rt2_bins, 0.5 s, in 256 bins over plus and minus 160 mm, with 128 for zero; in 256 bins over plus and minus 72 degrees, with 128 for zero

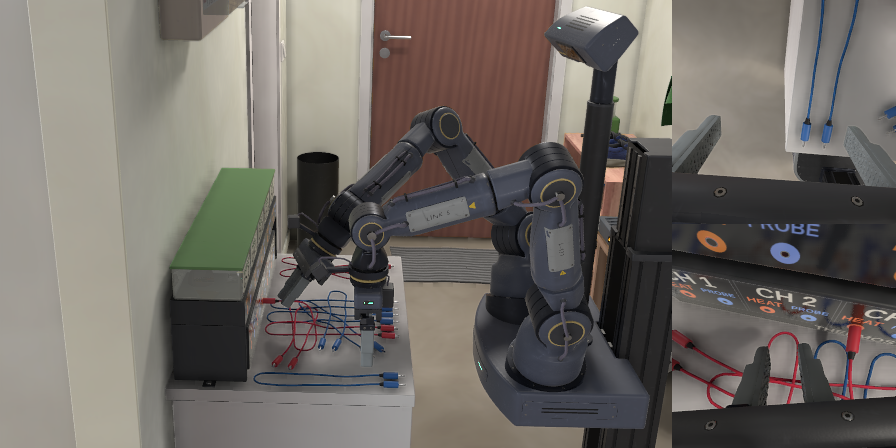R 598 82 76, 58 17 -80, 29 -96 0, 24. L 434 338 114, 0 0 -100, 0 -100 0, 110. Base. Camera 471 1699 858, 1 -93 -36, -100 -2 1

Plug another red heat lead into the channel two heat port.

0 128 211 116 130 122 178 199 128 128 128 128 128 128 0 128 128 128
